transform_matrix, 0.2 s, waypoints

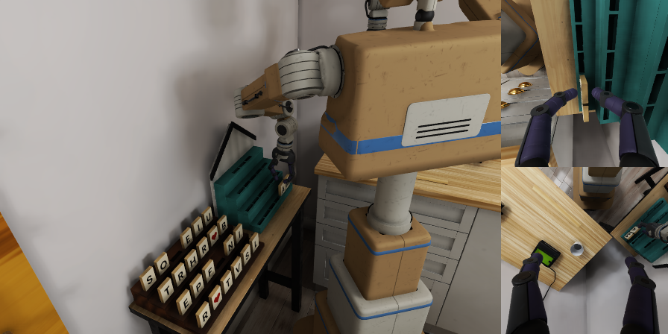R 397 -102 1304, 0 0 -100, 0 100 0, 126, tips 0 -74 146, 0 74 147. L 393 238 910, 7 9 -99, 62 78 11, 22, tips 0 20 146, 0 -19 146. Base. Camera -705 515 1646, 85 -12 -51, -18 -98 -6
right matrix: -1.000 0.000 -0.003 0.397 0.000 1.000 -0.001 -0.102 0.003 -0.001 -1.000 1.304; gripper: 0.126; thumb: 0.000 -0.074 0.146; index: 0.000 0.074 0.147
left matrix: -0.785 0.615 0.072 0.393 0.619 0.780 0.087 0.238 -0.003 0.112 -0.994 0.910; gripper: 0.022; thumb: 0.000 0.020 0.146; index: 0.000 -0.019 0.146
base: 0.000 0.000 0.000

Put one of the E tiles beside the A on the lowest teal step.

right matrix: -1.000 0.000 -0.002 0.397 0.000 1.000 -0.001 -0.102 0.002 -0.001 -1.000 1.304
left matrix: -0.785 0.615 0.071 0.364 0.619 0.781 0.086 0.263 -0.002 0.111 -0.994 0.921; index: 0.000 -0.018 0.146
